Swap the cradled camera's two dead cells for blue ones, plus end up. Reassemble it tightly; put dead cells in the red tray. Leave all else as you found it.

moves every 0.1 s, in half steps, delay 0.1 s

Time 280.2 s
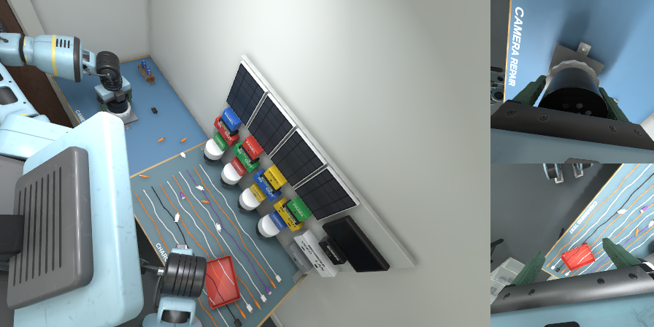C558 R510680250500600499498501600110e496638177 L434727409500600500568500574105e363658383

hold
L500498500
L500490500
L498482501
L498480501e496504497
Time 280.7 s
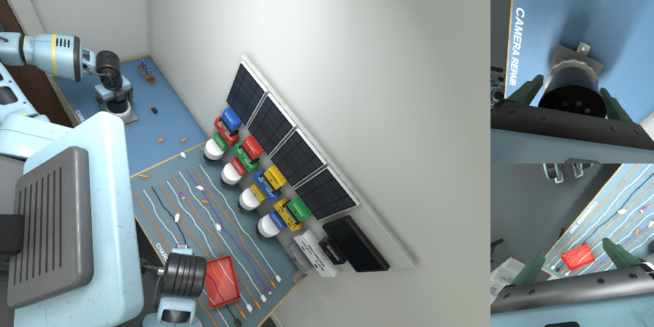C558 R510680250500600499498501600110e496638177 L434725409500600500568500574105e363657382

L500484500
L500492500
hold
hold
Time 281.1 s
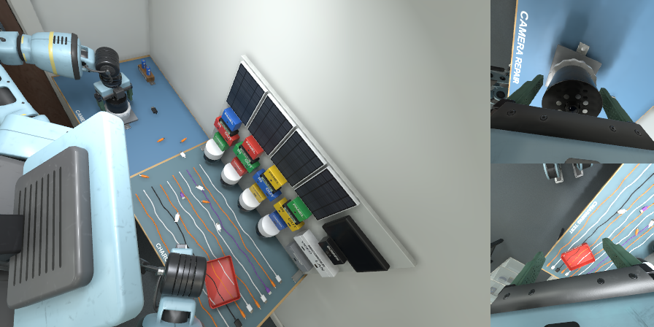C558 R510680250500600499498501600110e496638177 L434723409500600500568500574105e363658382

L500500500500500500460
L500500500500500500460
L500500500500500500462
hold
hold
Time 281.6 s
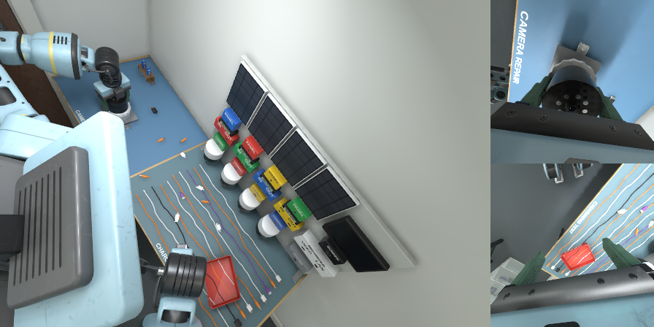C558 R510680250500600499498501600110e496638177 L434723409500600500568500574076e363658382

hold
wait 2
L500488500
L500476500
L500458500
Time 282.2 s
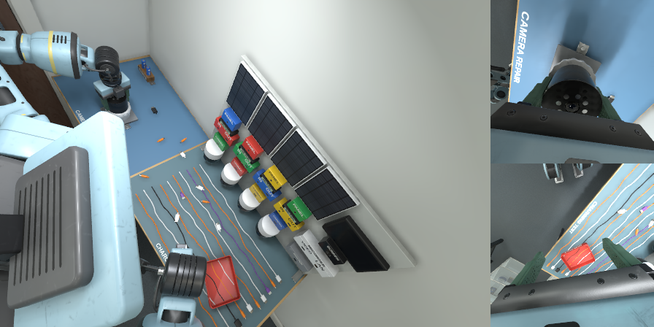C558 R510680250500600499498501600110e496638177 L434720409500600500568500574076e363657382

L500442500
L500426500e500486496
L502418499e498488496
L505422497e507484501
